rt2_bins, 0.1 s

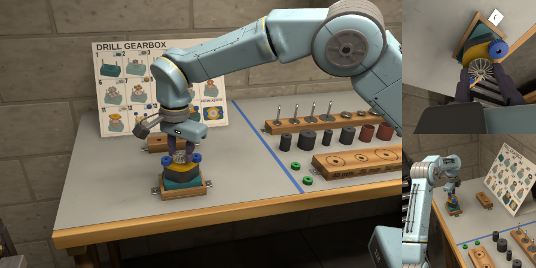R 671 -105 104, 2 4 -100, -93 37 -1, 37. Base. Camera 505 486 506, 15 -85 -50, -98 -18 1

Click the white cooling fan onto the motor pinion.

0 128 128 128 128 128 128 255 128 128 128
